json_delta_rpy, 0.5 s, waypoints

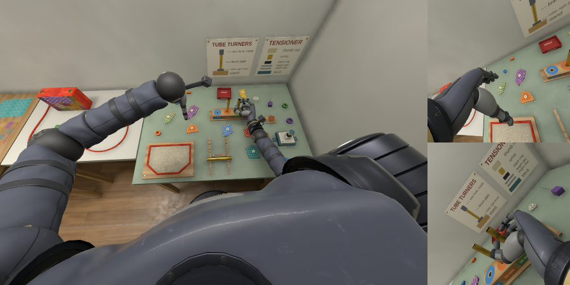R 558 -315 896, 83 55 -5, 55 -83 -1, 15, tips 17 26 108, 18 66 109, 7 44 65, -10 42 58, -22 41 53. L 518 -28 1036, 0 0 -100, -100 0 0, 96, tips 15 12 123, 21 -106 124, 4 -106 125, -13 -107 122, -28 -104 102. Base. Camera 108 -21 1500, 41 -14 -90, -33 -94 0

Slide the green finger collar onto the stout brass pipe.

{"right": {"position": {"x": -10.8, "y": -18.8, "z": 4.5}, "rotation": {"roll": -0.6, "pitch": 2.5, "yaw": -1.4}, "grip": 0.16, "thumb": {"thumb_x": 0.0, "thumb_y": -0.4, "thumb_z": 0.0}, "index": {"index_x": -0.6, "index_y": 2.5, "index_z": -0.5}, "middle": {"middle_x": 0.0, "middle_y": -0.7, "middle_z": 8.3}, "ring": {"ring_x": 0.0, "ring_y": -1.1, "ring_z": 6.5}, "little": {"little_x": 0.2, "little_y": -0.7, "little_z": 5.2}}, "left": {"position": {"x": 0.1, "y": 0.0, "z": 0.0}}}
